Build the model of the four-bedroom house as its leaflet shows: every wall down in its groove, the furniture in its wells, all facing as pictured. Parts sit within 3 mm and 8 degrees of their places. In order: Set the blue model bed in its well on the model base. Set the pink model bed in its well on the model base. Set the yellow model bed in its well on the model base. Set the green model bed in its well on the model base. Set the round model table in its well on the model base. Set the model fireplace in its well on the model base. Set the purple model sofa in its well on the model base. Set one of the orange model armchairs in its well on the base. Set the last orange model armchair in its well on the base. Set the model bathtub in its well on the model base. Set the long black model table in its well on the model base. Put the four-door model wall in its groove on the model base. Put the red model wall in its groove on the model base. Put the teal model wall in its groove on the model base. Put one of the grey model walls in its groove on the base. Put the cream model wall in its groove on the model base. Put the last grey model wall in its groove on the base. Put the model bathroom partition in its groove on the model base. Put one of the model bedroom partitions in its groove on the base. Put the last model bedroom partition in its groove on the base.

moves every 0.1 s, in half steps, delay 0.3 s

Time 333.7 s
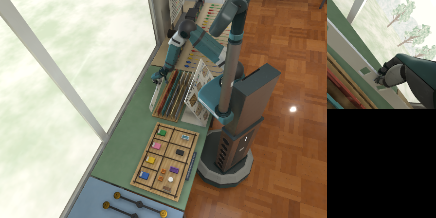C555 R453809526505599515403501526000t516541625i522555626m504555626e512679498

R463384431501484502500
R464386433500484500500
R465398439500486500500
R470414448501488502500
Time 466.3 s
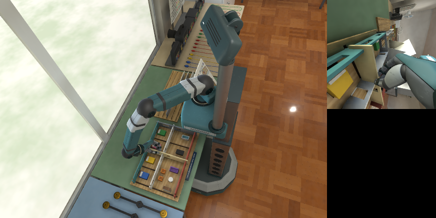C555 R451832397562576479536496593005t515536624i521557625m504556625e454717404

Rt500495504i500499502m500500503
Rt500497503i500498501m500499502
Rm500500501
Rt501511496i500492497m500496498
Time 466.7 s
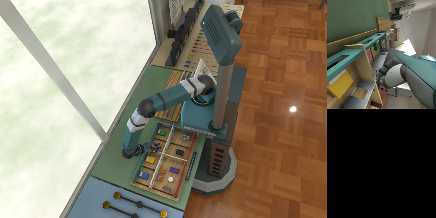C555 R451832397562576479536496593000t515545622i521554624m504551623e454717404

Rt502519492i499486495m500493497
Rt503522490i498485493m501492496
Rt502513495i499490496m501496498
Rt502504499i500495498m500499500
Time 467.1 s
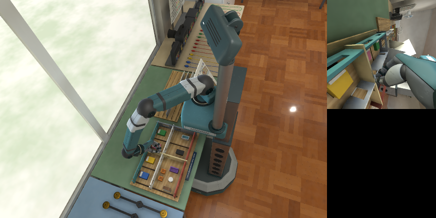C555 R451832397562576479536496593000t515542624i521553626m504551625e454717404

Rt501500499i502498499m499500500
Ri500498499m499500500
hold
hold
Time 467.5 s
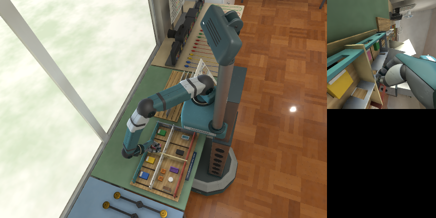C555 R451832397562576479536496593000t515544624i521552626m504549625e454717404

hold
Rm501500500
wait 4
Rt501503500
hold
Ri500497499
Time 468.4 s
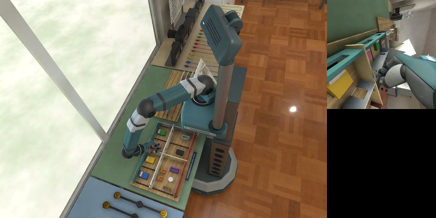C555 R451832397562576479536496593000t515543623i521552625m504550625e454717404

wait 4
R500502500
R500506500
R500508500
R500508500
R502508500
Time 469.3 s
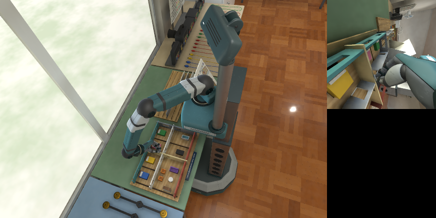C555 R451832397562576479536496593000t515543624i522553625m504550625e454717404

R502508500i499497499
R500510500
R498510500
R500510500t502502500
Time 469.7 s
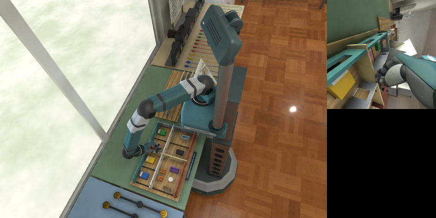C555 R451834397562576480536495593000t515543624i522553625m504550625e454718403

R500512500t504502500
R500514500t506501500
R500500500t508500500
hold
